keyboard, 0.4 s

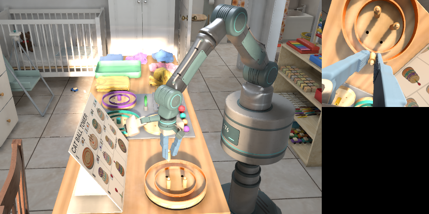R 29 718 954, 0 100 1, -93 0 -37, 16. Base. Camera 823, 0 47 88, 100 -1 0

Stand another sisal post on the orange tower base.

> a4 f33 s31 x5
